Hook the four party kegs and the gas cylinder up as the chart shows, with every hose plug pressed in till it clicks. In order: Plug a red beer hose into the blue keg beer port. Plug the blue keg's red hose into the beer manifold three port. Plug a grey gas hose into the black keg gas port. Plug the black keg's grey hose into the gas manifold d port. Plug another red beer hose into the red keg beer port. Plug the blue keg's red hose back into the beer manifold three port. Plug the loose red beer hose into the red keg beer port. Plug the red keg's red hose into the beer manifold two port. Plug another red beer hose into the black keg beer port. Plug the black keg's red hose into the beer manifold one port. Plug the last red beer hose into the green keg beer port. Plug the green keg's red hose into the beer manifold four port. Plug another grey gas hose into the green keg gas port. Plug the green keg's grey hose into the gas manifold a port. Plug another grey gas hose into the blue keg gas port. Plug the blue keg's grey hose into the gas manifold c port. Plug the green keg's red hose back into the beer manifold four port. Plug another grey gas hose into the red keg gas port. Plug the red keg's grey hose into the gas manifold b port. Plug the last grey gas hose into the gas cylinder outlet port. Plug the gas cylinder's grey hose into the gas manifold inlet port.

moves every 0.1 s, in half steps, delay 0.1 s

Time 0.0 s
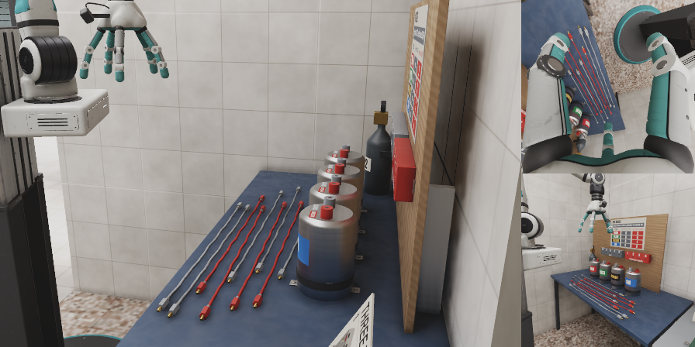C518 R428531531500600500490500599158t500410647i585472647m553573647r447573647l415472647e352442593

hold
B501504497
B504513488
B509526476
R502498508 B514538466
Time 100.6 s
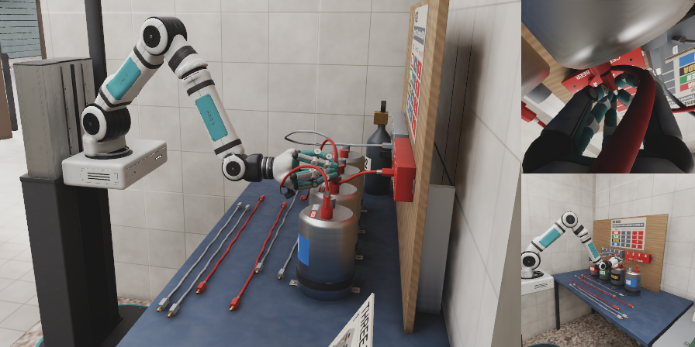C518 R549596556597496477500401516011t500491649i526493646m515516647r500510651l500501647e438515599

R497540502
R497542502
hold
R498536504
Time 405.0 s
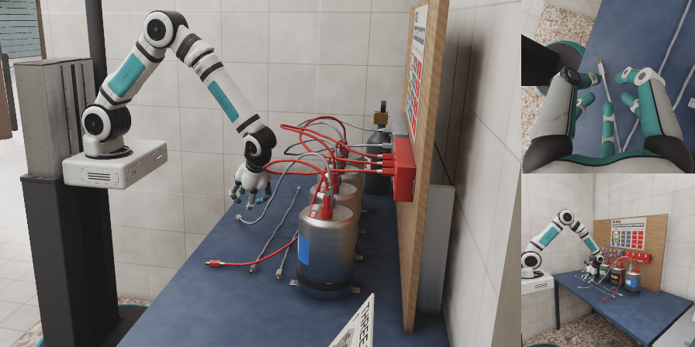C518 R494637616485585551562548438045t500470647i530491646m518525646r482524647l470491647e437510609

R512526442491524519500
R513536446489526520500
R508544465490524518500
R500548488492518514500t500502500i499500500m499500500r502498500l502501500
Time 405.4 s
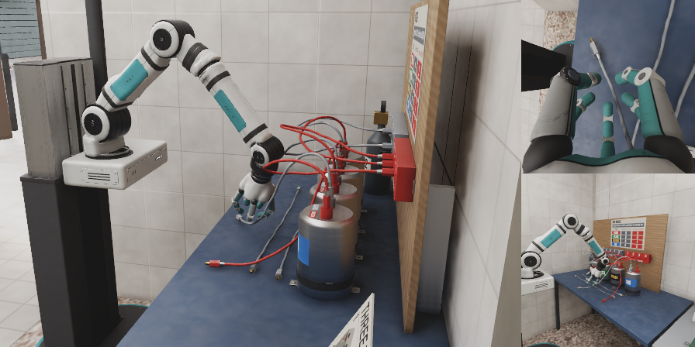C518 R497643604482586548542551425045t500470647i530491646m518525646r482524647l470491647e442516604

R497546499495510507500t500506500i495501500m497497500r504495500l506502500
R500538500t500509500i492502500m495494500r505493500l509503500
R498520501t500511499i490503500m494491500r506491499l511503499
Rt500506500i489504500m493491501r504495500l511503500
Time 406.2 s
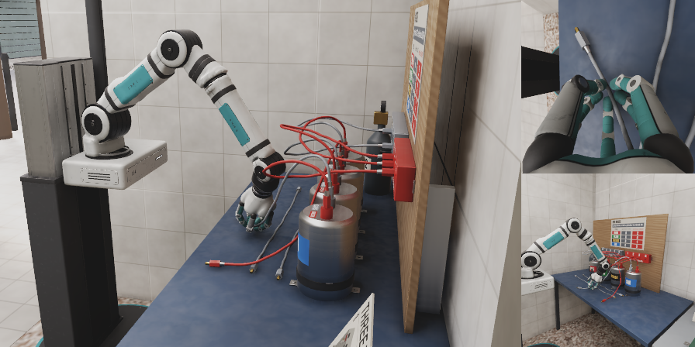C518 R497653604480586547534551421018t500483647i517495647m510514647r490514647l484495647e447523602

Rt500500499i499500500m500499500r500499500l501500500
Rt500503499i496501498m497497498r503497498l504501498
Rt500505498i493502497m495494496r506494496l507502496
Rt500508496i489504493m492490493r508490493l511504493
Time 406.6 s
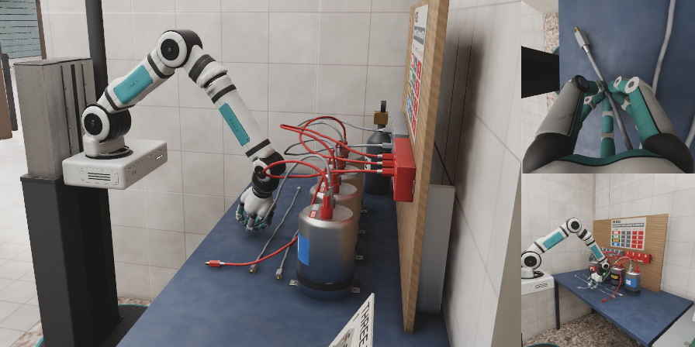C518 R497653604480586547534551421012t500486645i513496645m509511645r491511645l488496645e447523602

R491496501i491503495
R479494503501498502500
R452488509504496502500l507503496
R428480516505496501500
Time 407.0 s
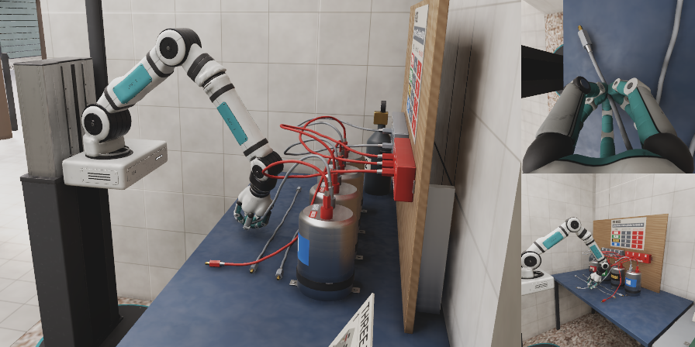C518 R494652605479586547534551421006t500489644i510497643m508508644r492508644l492497643e446522602

R414472520506496503500t500504498
R413466521507494505500
R420454521507494505500
R431440524507494505500
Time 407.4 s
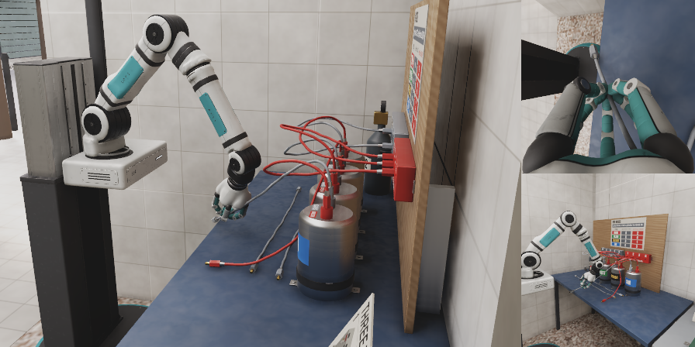C518 R476646609476583550536556425006t500489644i509497643m508508644r493508644l491497644e438513604

R452424526507494505500t500496503i505499503m501505503r498504503l494498503
R474416527507494505500i506498504r498505503l493497504
R492422542509494504500i507498504m501506503r498506503l493497504
R503436561510494506500i503499502m500504502r499504502l497499502
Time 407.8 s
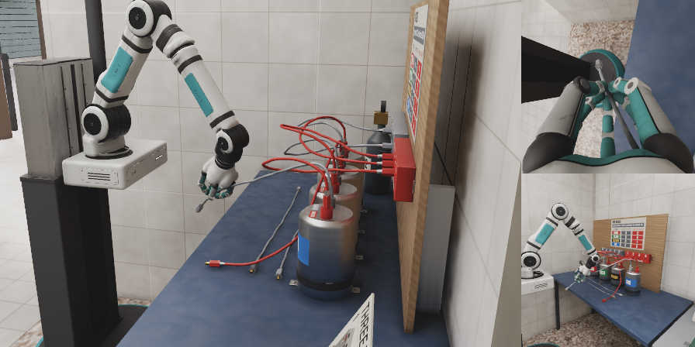C518 R467629615472580553538560430013t500486646i514496646m509512646r491512646l486495646e426503609

R513462578509494507500i500500499l500501500
R519486584507496505500i499500499l501501499
R521498576m499499500r500499500
R523500563503498501500m499498499
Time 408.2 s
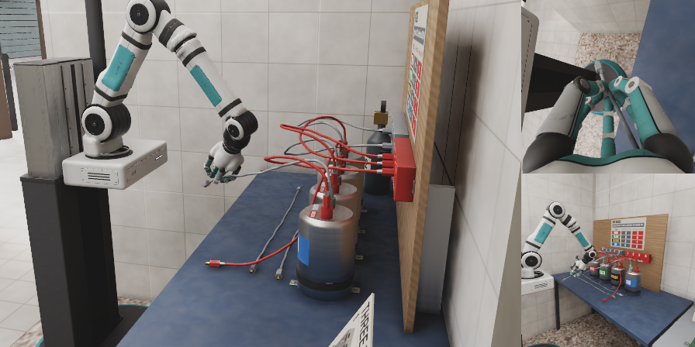C518 R470622632466576556538565434018t500485647i515495646m510515648r490515648l485495647e424500617

R525498555m499497499r501498499
R525498550r501498499
R517498537502502499500m499497499r501498499
R508498521m499498499r501498499
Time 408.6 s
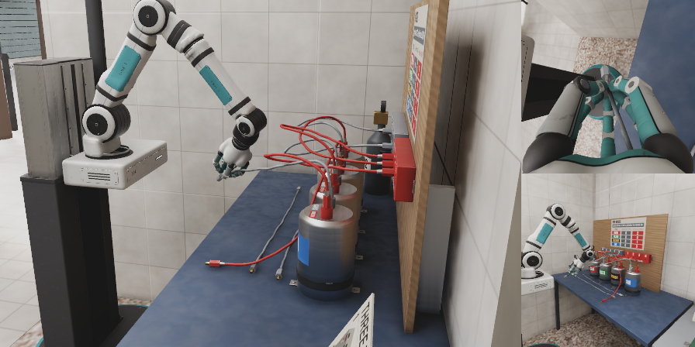C518 R476622644466575556538566435016t500485647i515495646m509513647r490514647l486496647e428502621

R502498508r501498499
Rm499498499
hold
Rm499499499
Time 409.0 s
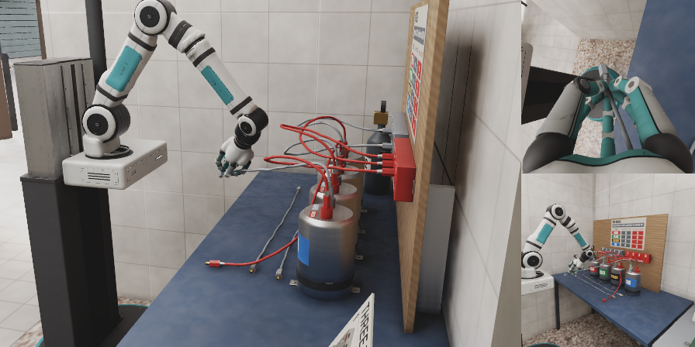C518 R477622646466575557538566435015t500485647i515495646m509512647r490512647l486496647e428502622

Rr502498499
R497500502t500498500i501500500m500500499r501500499l499499500
R489500513m500501499
R482498525
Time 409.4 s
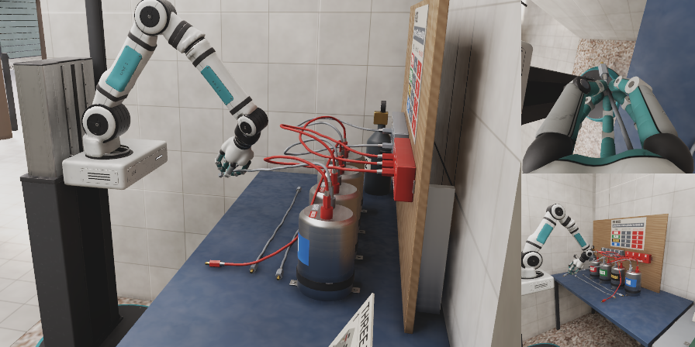C518 R477622647466575557538566435015t500484647i515495646m509512646r491512646l485495646e428502622

R479498531r500501500l499500500
R478498529m500501500
R484498521r499501500
R491498512
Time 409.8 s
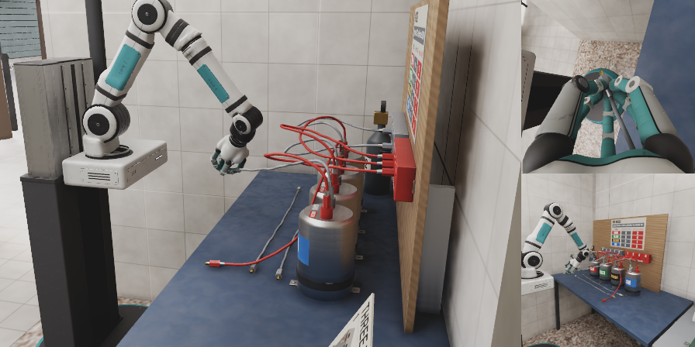C518 R472622653466575557538566435017t500483647i515495646m510513646r491513646l484495646e425500625

hold
hold
Rm500500501
hold
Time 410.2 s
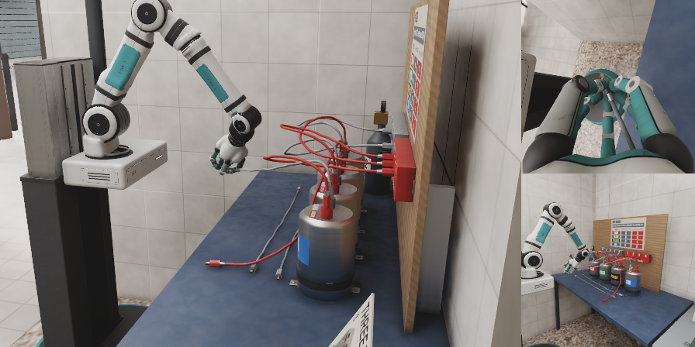C518 R472622654466575557538566435018t500483647i515495646m510514646r490514646l484495646e425500625

hold
Rm500499500r500499500
hold
hold
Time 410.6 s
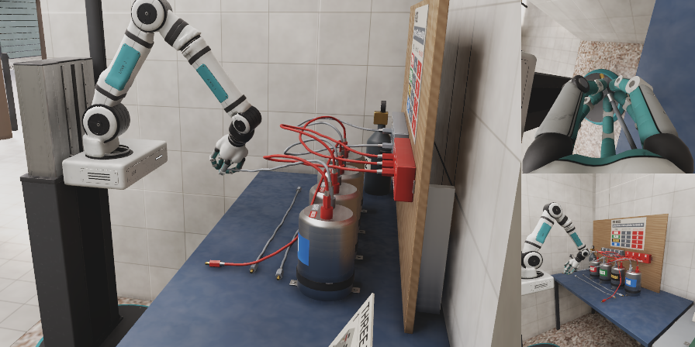C518 R472622654466575557538566435018t500483647i515495646m510514647r490514646l484495646e425500625

Rm500498499
Rr501499500
Rt500503500i498501500r501498500l502501500
Rt500506500i496501500m500499500r503496500l505501500
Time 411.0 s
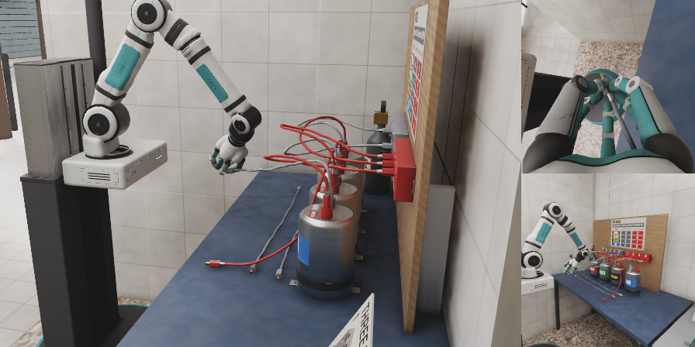C518 R472622654466575557538566435018t500483647i515495646m510514647r490514647l484495646e425500625

Rt500502500r501500500
Rt500500499i499500500r500500499l505501500
Rt500503499i498501499m498498499r502497499l502501499
Rt500508496i491503495m494492495r506491495l508503495
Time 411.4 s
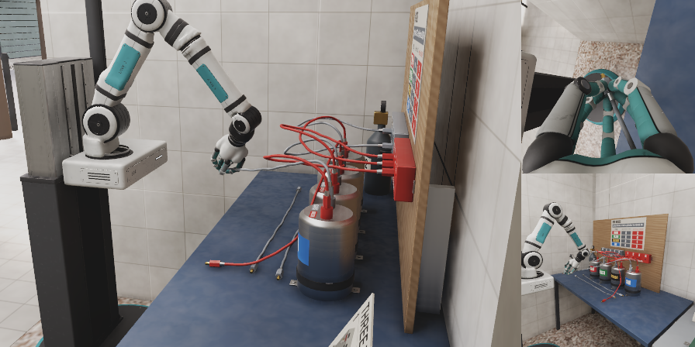C518 R472622654466575557538566435017t500485647i514495647m511514647r490514647l487496648e425500625

Rt500513494i484505491m490487491r510485491l515505490
Rt500514492i481506488m488483488r512483488l518506488
hold
Rt500512493
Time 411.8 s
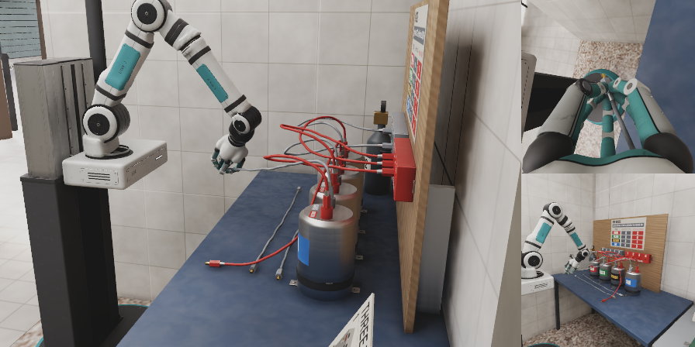C518 R472622654466575557538566435012t500489646i513496646m509513646r491512647l489496646e425500625

Rm489485489
Rr512485488
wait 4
R496496498501498497500
R494488494499494494500
R493472488495490484500
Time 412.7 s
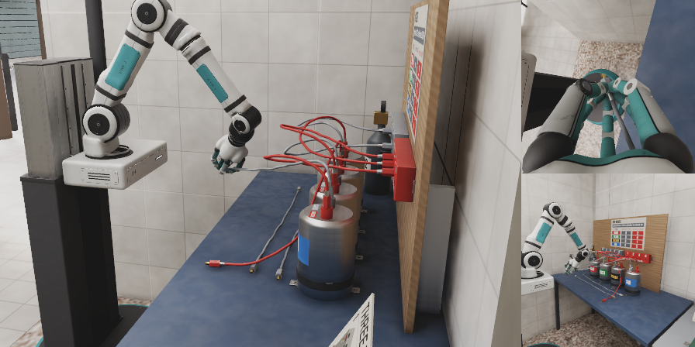C518 R472622654467575557539566436012t500489646i513496646m509513646r491511646l489496646e425500625

R488452479493482472500
R485436470488474460500
R484430465485468455500
R484430465485466455500
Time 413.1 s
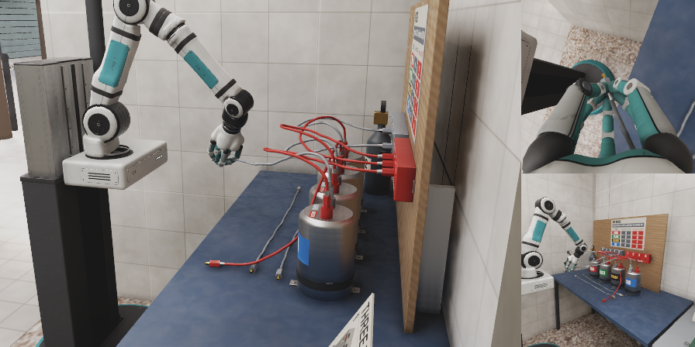C518 R470613649476584548559552439012t500489646i513496646m509513646r491511646l489496646e409493627

R488432468484466456500
R492434467480464458500
R499434466479460464500r513485488l516506489
R508432465480456470500
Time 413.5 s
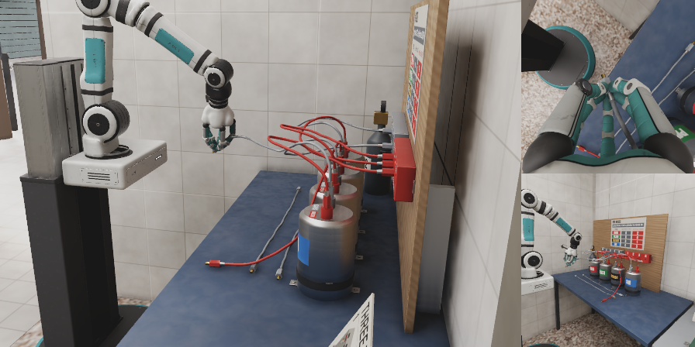C518 R468599642496594533586520454012t500489646i513496646m509513646r491511646l489496646e383490630

R523432464477452476500
R533432462475450482500
R543432466474450483500
R548432467473452481500
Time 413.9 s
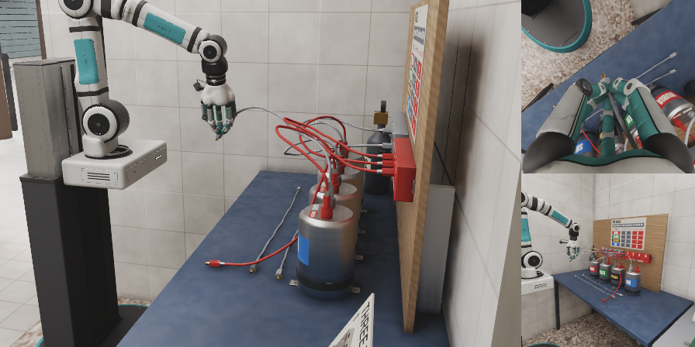C518 R473584634506598517599496487012t500489646i513496646m509513646r492511646l489496646e373490630

R553432469472454479500
R557434471472454477500
R560438476471456475500
R560444479469458474500
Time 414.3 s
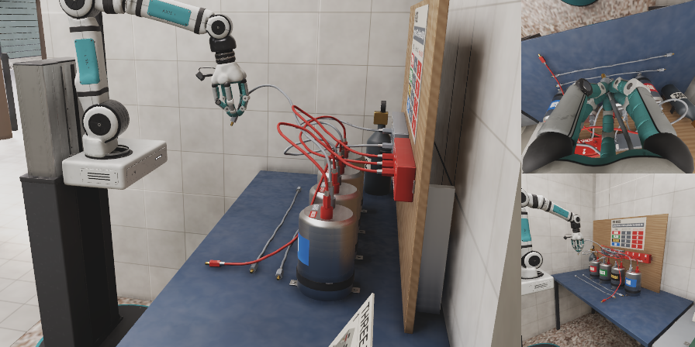C518 R485569627518598500595482526012t500489646i513496646m509513646r492511646l489496646e374490630

R560450479468458473500
R561454481468458473500
R560458483468460473500
R557464487468460473500
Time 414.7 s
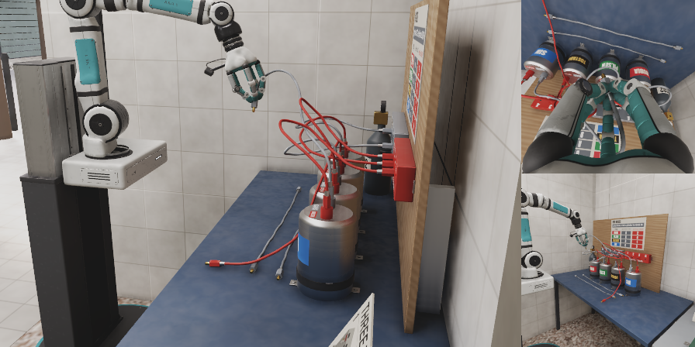C518 R500557622539591487577476559012t500489646i513496646m509513646r492511646l489496646e374490630

R556470488464460475500r514485488l515505490
R557474490462460478500
R565480492460460484500
R576486490459460489500
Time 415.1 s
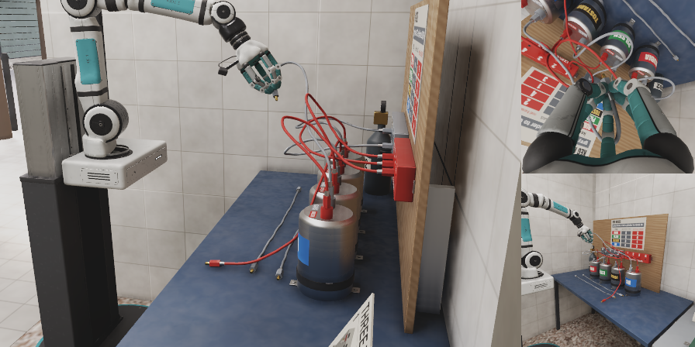C518 R514550620560577479550484585012t500489646i513496646m509513646r492512647l489496646e375490629

R583492491458462495500r511484489l517506489
R587496491454462497500
R588498492453462500500
R588502492453464500500
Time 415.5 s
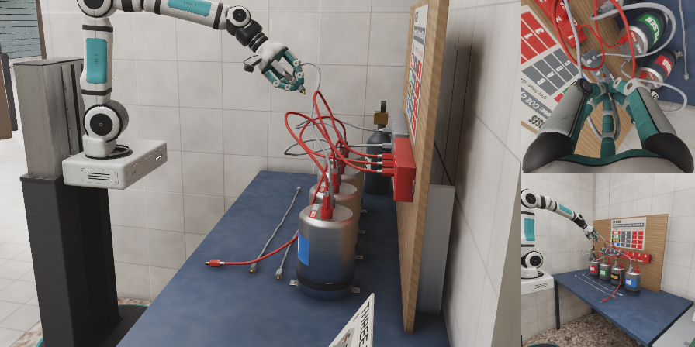C518 R532548618570567475522513597012t500489646i513496646m509513646r491511647l489496646e388490630

R588506492453466500500
R588510492454466501500
R587514491453466502500
R586522489453466502500
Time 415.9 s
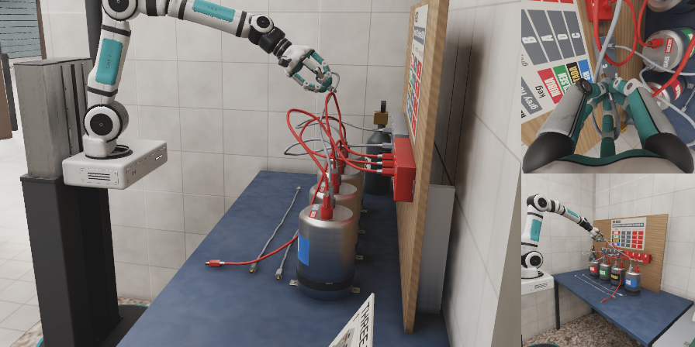C518 R553549617576559473495547588012t500489646i512496646m509513646r491511647l489496646e405492630

R582532489452466505500
R575542489453466507500
R567554491454466508500
R557568490455466510500
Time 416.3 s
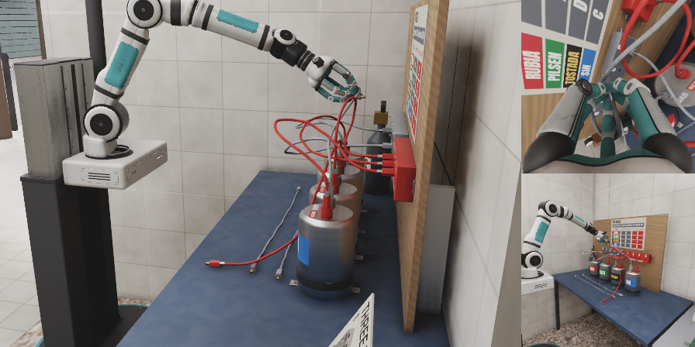C518 R572556616581553473472574561012t500489646i512496646m509513646r491511647l489496646e422498630

R545582490454466513500
R536592490457468514500
R529592490466472513500
R521580492477480511500
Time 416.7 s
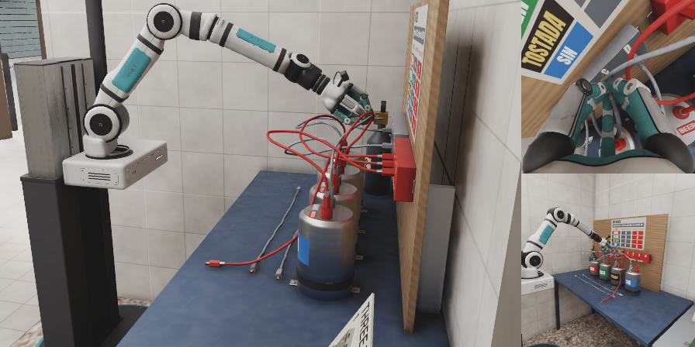C518 R583574614582552476453585523012t500489646i512496646m509513646r491511647l489496646e435506629

R513552495486488508500
R505526497493494504500
R499510498
R497500499500498500500
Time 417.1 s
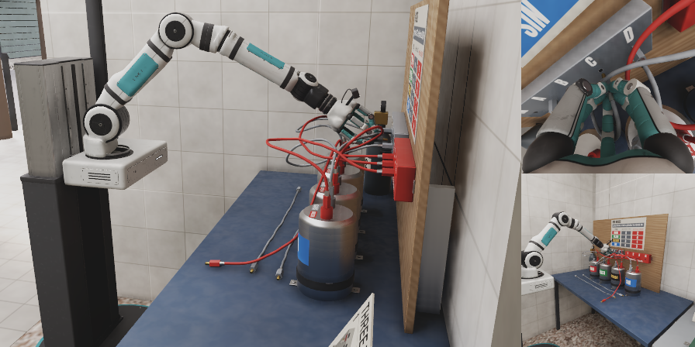C518 R587587613580555478445583507012t500489646i512496646m509513646r491511647l489496646e442511629

hold
hold
hold
hold
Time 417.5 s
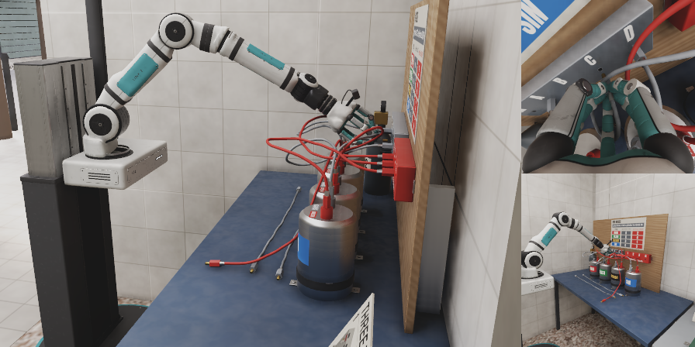C518 R587587613581555478445583507012t500489646i512496646m509513646r491511647l489496646e442512628

hold
hold
R481476499
R462450502499502498500
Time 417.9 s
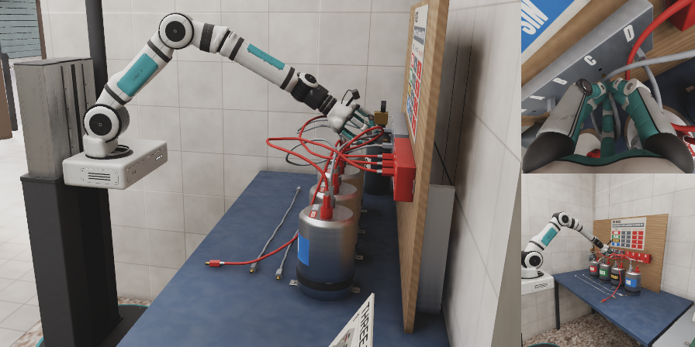C518 R587587613581555478445583507012t500489646i512496646m509513646r491511647l489496646e442512628

R440424500501510497500
R426410497507520500500
R419400492515534505500
R413404491524548509500
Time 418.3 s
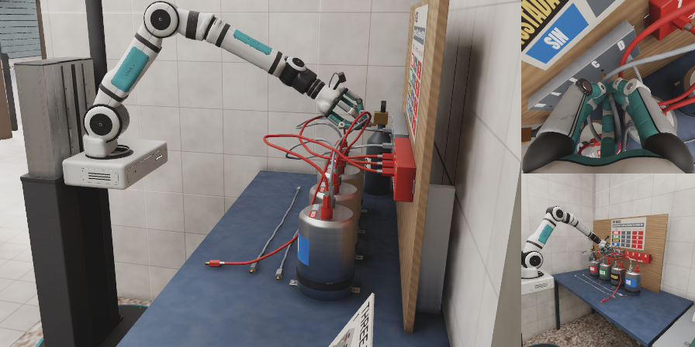C518 R575572613579555473447584513012t500489646i512496646m509513646r491511647l489496646e430502630

R401426489530558512500
R390450483536562514500
R393468479540564509500
R400478480540568502500
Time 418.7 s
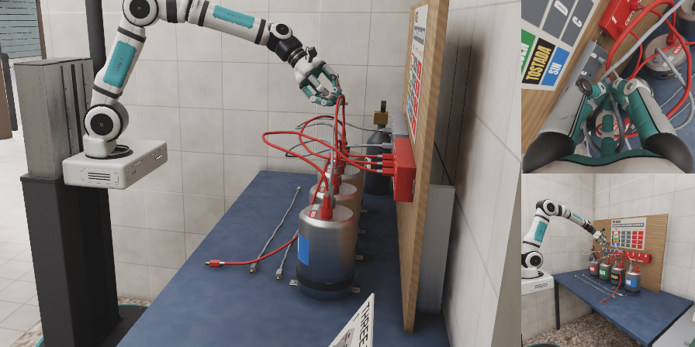C518 R554557610561567458454573550012t500489646i512496646m509513646r491511647l489496646e415495631

R407484480540570497500
R412488480538570494500
R415492478539570491500
R417494477538570489500
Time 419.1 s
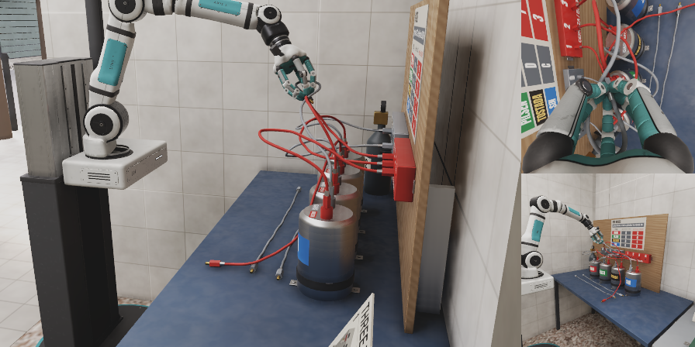C518 R533553606540580455491553585012t500489646i512496646m509513646r491511647l489496646e406493630

R419500476537570488500
R423504476535570489500
R428508475535570489500
R432512475533572490500
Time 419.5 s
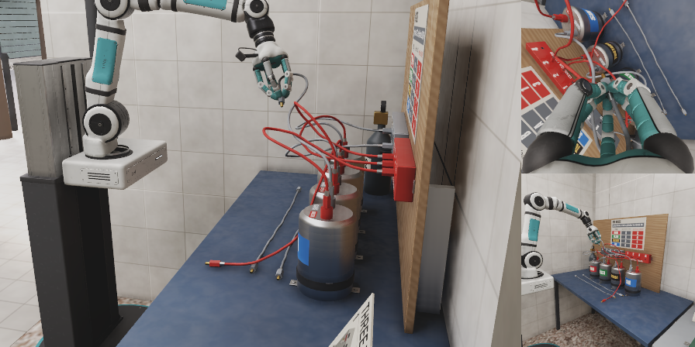C518 R515553602526588461541526587012t500489646i512496646m509513646r491511647l489496646e397491629

R435514476532574491500
R438516478532574491500
R442516481530572492500
R443516482528572493500
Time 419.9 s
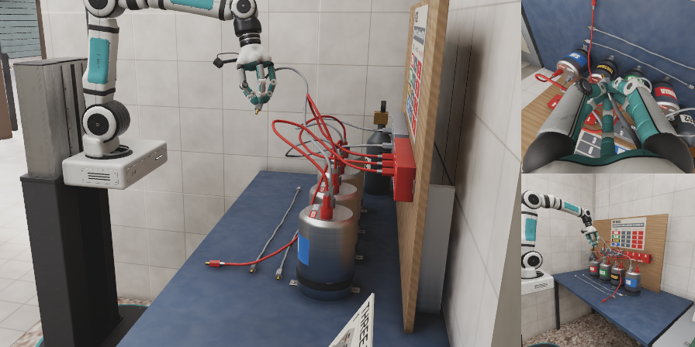C518 R501557597515595473583502555011t500488646i512496646m509512646r491511647l489496646e390490629

R444518484525574492500
R447516485525574492500
R449518488526574494500
R451518492525574495500
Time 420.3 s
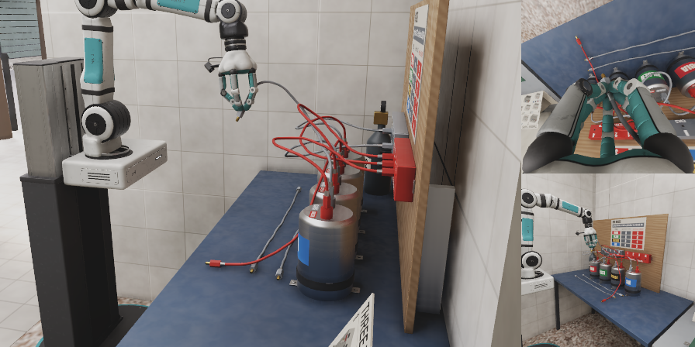C518 R489561594510598486599490502011t500489646i512496646m509512646r491511647l489496646e385490629

R454518492525574495500
R457520493524574498500
R457522493525574499500
R459522494525574499500
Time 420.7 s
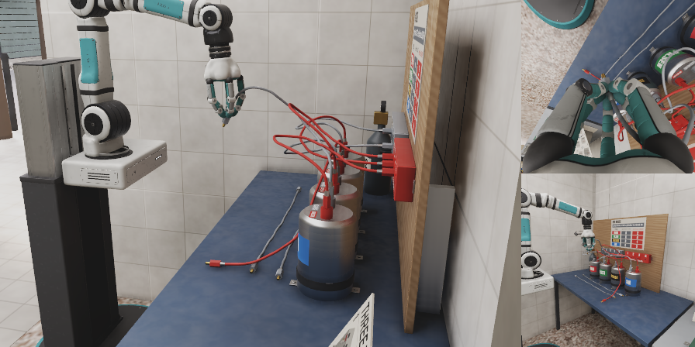C518 R479566593510600499584492446011t500489646i512496646m509512646r491511647l489496646e379490632

R462522494524572502500
R465522495524570505500
R469522495522566506500
R475518496519556505500
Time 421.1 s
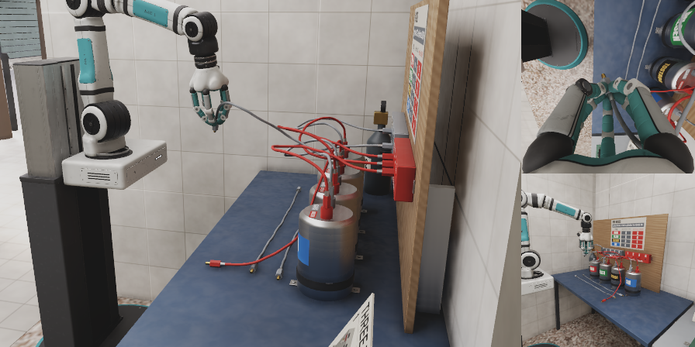C518 R470571593512599512542506409011t500488646i512496646m509512646r491511647l489496646e376490634

R483512498514538504500
R490506499508520502500
R495502499504508502500
R499500498
